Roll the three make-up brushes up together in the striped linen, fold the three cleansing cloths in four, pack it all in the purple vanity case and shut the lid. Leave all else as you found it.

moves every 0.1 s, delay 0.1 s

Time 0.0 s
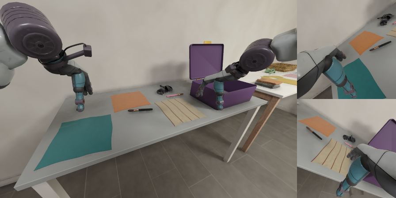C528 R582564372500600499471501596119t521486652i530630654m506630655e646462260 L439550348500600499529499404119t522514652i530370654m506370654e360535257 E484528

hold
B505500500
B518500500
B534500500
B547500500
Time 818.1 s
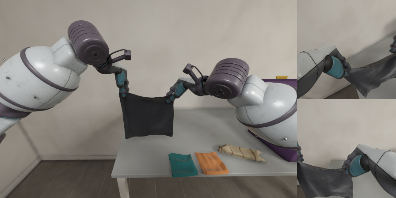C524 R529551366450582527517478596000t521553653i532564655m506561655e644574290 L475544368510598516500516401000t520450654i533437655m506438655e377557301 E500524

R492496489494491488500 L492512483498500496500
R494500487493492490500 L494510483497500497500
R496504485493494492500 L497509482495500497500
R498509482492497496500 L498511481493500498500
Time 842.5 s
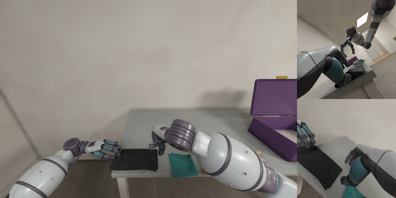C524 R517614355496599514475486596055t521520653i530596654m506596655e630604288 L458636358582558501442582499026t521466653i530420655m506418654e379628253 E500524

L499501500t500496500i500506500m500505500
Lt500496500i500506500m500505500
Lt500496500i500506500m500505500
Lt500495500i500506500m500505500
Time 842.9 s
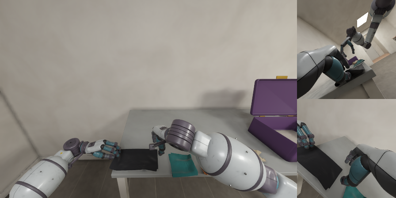C524 R517614355496599514475486596055t521520653i530596654m506596655e630604288 L457636358582558501442582499014t522460653i530427655m506425655e379628253 E500524

Lt500495500i500506500m500505500
Lt500495500i500506500m500505500
Lt500495500i500507499m500505500
Lt500495500i500506499m500505500
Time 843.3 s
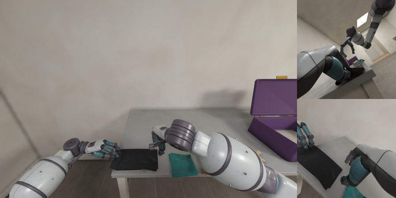C524 R517614355496599514475486596055t521520653i530596654m506596655e630604288 L457636358582558501442582499002t522455653i530434655m506431655e379628253 E500524

Lt500493500m500506500
Lt500498499i500503499m500506499
Lt501486496i499511497m500505498
Lt502476492i499517494m501507496
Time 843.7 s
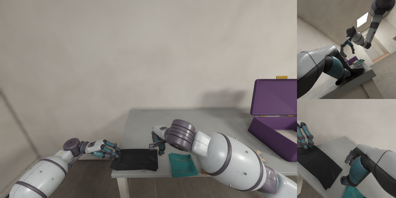C524 R517614355496599514475486596055t521520653i530596654m506596655e630604288 L457636358582558501442582499000t522455655i530435656m506436656e379628253 E500524

Lt503468488i499522491m501509495
hold
hold
hold
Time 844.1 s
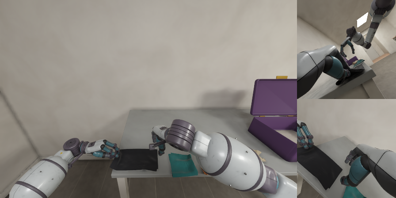C524 R517614355496599514475486596055t521520653i530596654m506596655e630604288 L457636358582558501442582499000t521453654i527436655m506438655e379628253 E500524

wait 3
R509498501500501500500 L503496500500500503500
R520496501500502500500 L505490499500499507500
R531493502500503500500 L508484499500499511500
R538491502500504500500e527485483 L510481499500500513500
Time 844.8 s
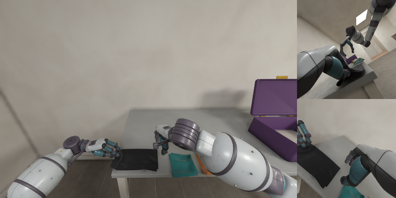C524 R523613355497599514477486596055t521520653i530596654m506596655e632603286 L459634358578563501437578498000t521453654i527436655m506438655e377626253 E500524

R541491503500504500500 L512481500500500514500
R541492503500504500500 L513483500500499515500
R541493502499504500500 L513484500500499515500
R541493502500505500500 L514484500501500514500
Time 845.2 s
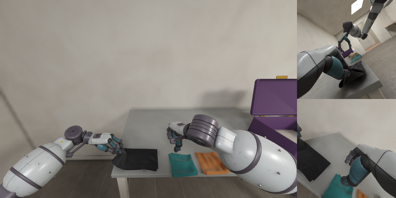C524 R540609357497599514483486597055t521520653i530596654m506596655e644597278 L463627358562578501422562498000t521453654i527436655m506438655e371617257 E500524

R541494502500505500500e525481476 L515485500500500514500
R541496502500504500500 L516487500500500515500
R541497502500504500500 L517488500500500515500e502484521
R541499501500504499500 L517489500500500514500
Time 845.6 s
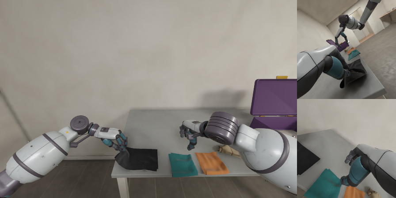C524 R557607358498599514489486598055t521520653i530596654m506596655e655589267 L469622358544590501410544498000t521453654i527436655m506438655e368608265 E500524

R541499501500503499500 L518491501500500514500
R541500501500503500500 L519492500500500515500
R542500501 L520493500500500515500
R542500501500502500500e520473469 L520494500500500515500
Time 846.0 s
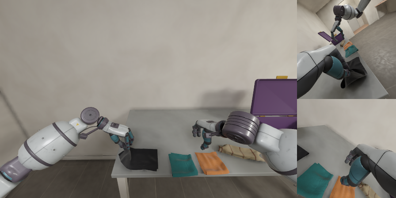C524 R575607358499599514494486599055t521520653i530596654m506596655e664582255 L476619358524597500403524498000t521453654i527436655m506438655e371602275 E500524

R542499500500502500500 L520495500500500514500
R540500500500502500500 L520496500500500514500
R537500500500502500500 L520498500500500515500
R533499500500502500500 L521500501500500515500
